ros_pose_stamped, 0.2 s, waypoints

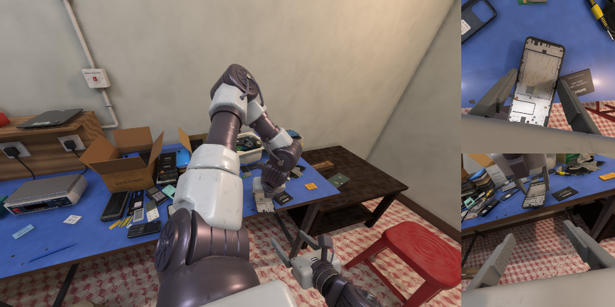R 334 314 60, -1 91 -42, 100 0 -1, 92. L 343 526 43, 10 41 -90, 97 -24 0, 75. Camera 78 89 579, 22 80 -55, 96 -27 0
right_pose: {position: {x: 0.3337, y: 0.3145, z: 0.0597}, orientation: {x: -0.596, y: -0.596, z: -0.378, w: 0.383}}
right_gripper: {position: 0.0920}
left_pose: {position: {x: 0.3432, y: 0.5261, z: 0.0427}, orientation: {x: -0.767, y: -0.603, z: -0.172, w: 0.134}}
left_gripper: {position: 0.0753}

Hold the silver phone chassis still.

right_pose: {position: {x: 0.3315, y: 0.3443, z: 0.0405}, orientation: {x: -0.594, y: -0.592, z: -0.385, w: 0.387}}
left_pose: {position: {x: 0.3387, y: 0.5143, z: 0.0364}, orientation: {x: -0.721, y: -0.658, z: -0.160, w: 0.146}}
left_gripper: {position: 0.0700}
